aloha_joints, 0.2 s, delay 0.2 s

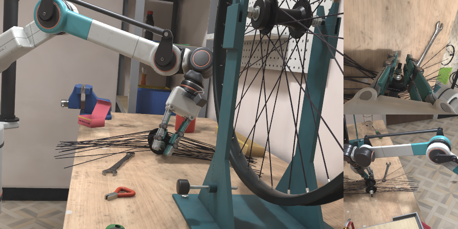R joints -16 58 104 -21 105 -119, 787 132 42, -16 -40 -90, -71 -59 38, 23. Torso joints 18. Camera 1303 -673 275, -52 84 -15, 84 54 10
[-0.284, 1.008, 1.819, -0.360, 1.830, -2.072, 0.19, 0.018]

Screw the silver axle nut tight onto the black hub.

[-0.208, 0.688, 2.055, -0.120, 1.344, -2.030, 0.19, 0.018]
